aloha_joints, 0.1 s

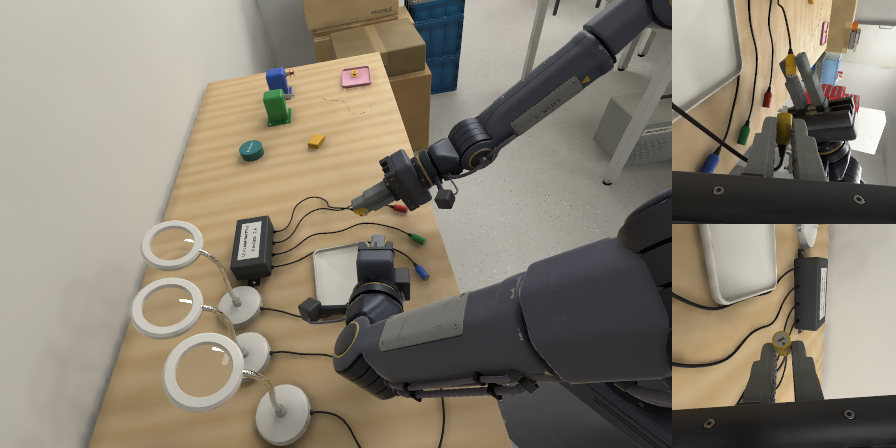R joints -36 59 5 85 150 14 92, 532 286 66, 47 78 -41, 19 37 91, 12. L joints 69 14 21 114 61 65 132, 419 345 97, 68 -65 -34, 23 -25 94, 12. Torso joints 379. Camera 128 578 576, 59 -33 -74, -62 -77 -15
[1.206, 0.248, 0.361, 1.987, 1.058, 1.126, 2.308, 0.11, -0.636, 1.038, 0.083, 1.477, 2.622, 0.244, 1.610, 0.11, 0.379]

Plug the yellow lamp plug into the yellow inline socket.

[1.199, 0.242, 0.359, 2.007, 1.119, 1.113, 2.431, 0.00, -0.711, 1.058, 0.004, 1.477, 2.677, 0.317, 1.773, 0.00, 0.379]
